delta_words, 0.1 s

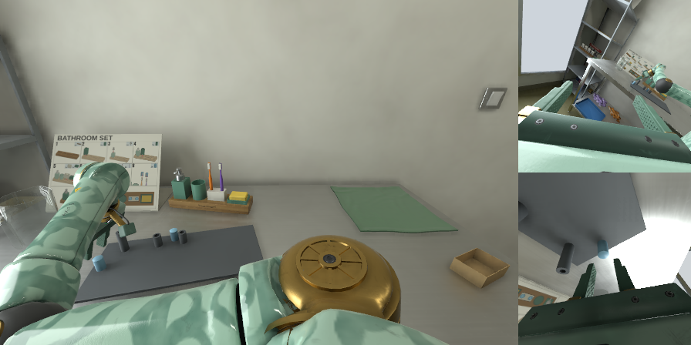R -405 370 406, -42 91 8, -15 1 -99, 33. L -362 252 -388, -54 12 83, 79 -26 55, 110. Base. Head -75 23. Camera 445, 0 38 92, 100 0 0

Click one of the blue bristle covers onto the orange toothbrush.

R down 6 tipaway 0 L right 0 B500500500
